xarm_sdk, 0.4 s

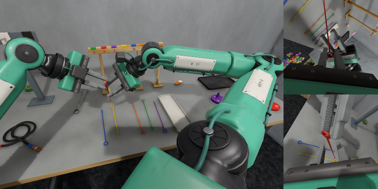R 449 -356 197, 61 46 -64, 79 -30 54, 32. L 438 -326 248, -32 -72 -62, 18 -69 70, 18. Camera 103 -75 497, 45 -66 -60, -82 -57 0
right.set_servo_cartesian([449.5, -355.6, 196.6, 139.9, -33.1, 94.1])
right.set_gripper_position(246)
left.set_servo_cartesian([438.2, -325.8, 247.6, 131.4, 20.2, -7.0])
left.set_gripper_position(143)

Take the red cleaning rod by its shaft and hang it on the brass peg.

right.set_servo_cartesian([449.2, -355.5, 196.1, 139.9, -33.1, 94.1])
right.set_gripper_position(0)
left.set_servo_cartesian([438.3, -325.7, 247.6, 131.4, 20.2, -7.0])
left.set_gripper_position(0)
